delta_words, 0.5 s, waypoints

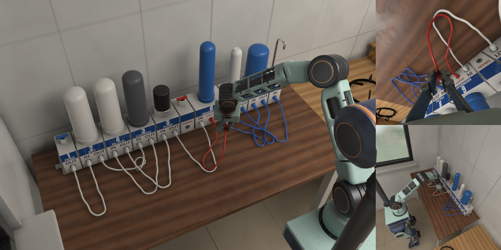R 147 1167 1059, 6 94 33, -99 1 15, 14. Base. Camera 1298, -1 74 68, 100 1 0

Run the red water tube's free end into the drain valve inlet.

R left 109 down 31 away 11 tipnear 2 ccw 30 close 14 B500500500
